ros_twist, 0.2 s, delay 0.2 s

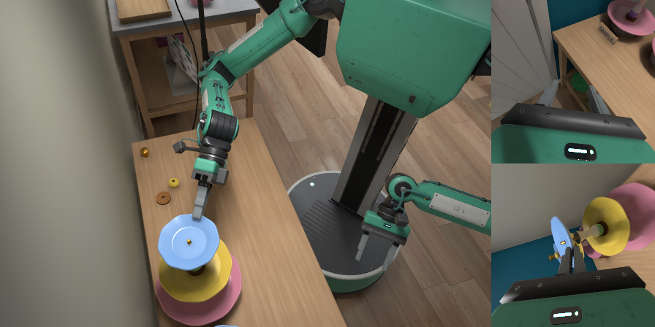R 681 -178 303, 80 34 -50, -45 -21 -87, 5. L 436 195 120, 70 17 -70, 23 -97 -1, 59. Base. Camera 956 170 1051, -48 -37 -79, -62 79 1

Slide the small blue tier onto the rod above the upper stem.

right_twist: {linear: {x: -0.001, y: -0.002, z: -0.003}, angular: {x: 0.00, y: 0.00, z: 0.00}}
right_gripper: {position: 0.000}
left_twist: {linear: {x: 0.000, y: 0.000, z: 0.000}, angular: {x: 0.00, y: 0.00, z: 0.00}}
left_gripper: {position: 0.059}
cmd_vel: {linear: {x: 0.000, y: 0.000}, angular: {z: 0.00}}
